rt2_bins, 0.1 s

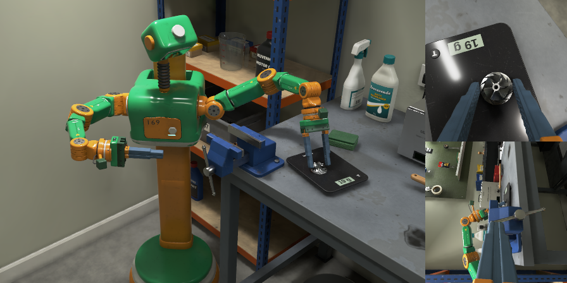R 456 48 1021, -8 99 -7, -1 -7 -100, 0. L 341 529 943, 47 17 -87, 35 -94 1, 48. Camera 1660 280 1765, -86 -6 -50, -7 100 1

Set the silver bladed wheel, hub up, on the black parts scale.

0 128 128 128 128 128 128 255 128 128 128 128 128 128 89
